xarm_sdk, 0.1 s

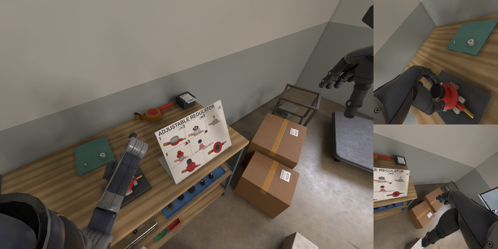R 483 -256 576, 0 0 -100, 100 0 0, 96, tips 15 -12 123, 21 106 124, 4 106 125, -13 107 122, -28 104 102. L 388 383 116, 0 1 -100, 36 -93 -1, 49, tips 15 -15 124, 24 -78 125, 7 -79 126, -10 -40 66, -22 -39 60. Base. Head 12 44. Camera 116 18 779, 70 15 -70, 21 -98 0
right.set_servo_cartesian([482.7, -255.8, 575.9, -179.8, 0.0, 90.0])
right.set_gripper_position(850)
right.move_thumb(14.9, -12.0, 123.1)
right.move_index(21.1, 105.6, 124.2)
right.move_middle(3.9, 106.3, 125.3)
right.move_ring(-12.5, 106.7, 121.6)
right.move_little(-28.1, 104.4, 102.2)
left.set_servo_cartesian([387.9, 383.1, 115.8, -179.7, 0.0, 20.8])
left.set_gripper_position(431)
left.move_thumb(15.3, -14.9, 124.1)
left.move_index(23.6, -78.1, 125.2)
left.move_middle(6.6, -79.1, 125.7)
left.move_ring(-10.2, -40.1, 66.0)
left.move_little(-21.7, -39.3, 59.6)
base.move(0.0, 0.0, 0.0)
head.move(12.1, 44.0)

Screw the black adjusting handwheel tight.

right.set_servo_cartesian([480.7, -257.0, 576.5, -179.9, 0.0, 90.0])
left.set_servo_cartesian([386.6, 382.4, 116.4, -179.8, 0.3, 20.6])
left.move_thumb(14.6, -15.4, 124.2)
left.move_index(23.3, -78.6, 125.2)
left.move_middle(6.6, -79.0, 125.7)
left.move_ring(-10.3, -40.1, 65.8)
left.move_little(-21.2, -39.4, 59.2)
